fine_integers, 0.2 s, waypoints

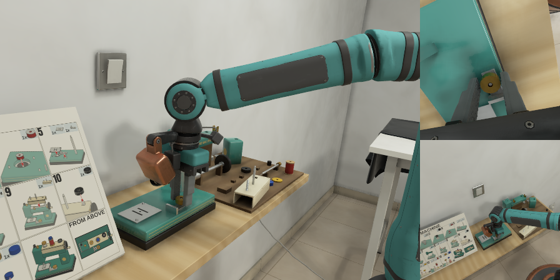R 484 314 65, 0 0 -100, -100 4 0, 30. Base. Camera -20 846 405, 61 -75 -27, -76 -65 7
48424,31364,6550,21786,-22622,23,2964,0,0,0

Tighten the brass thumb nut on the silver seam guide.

48405,31345,6523,27574,-15021,20,2964,-4,10,-1
